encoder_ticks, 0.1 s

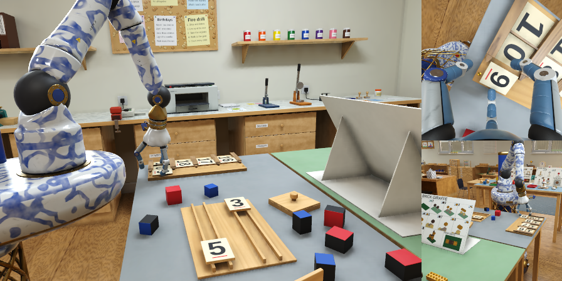R joints -27 34 -11 129 54 24 -8, 388 164 801, -3 24 -97, 90 -41 -13, 76, tips 0 -46 146, 40 23 146, -40 23 146. Torso joints 521. Base. Camera -24 -777 1118, 56 80 -23, 81 -58 -4
1745,2435,1927,3511,2666,2325,1958,76,0,-46,146,40,23,146,-40,23,146,521,0,0,2048

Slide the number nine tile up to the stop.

1736,2445,1932,3488,2667,2338,1976,76,0,-46,146,40,23,146,-39,23,146,521,0,0,2048
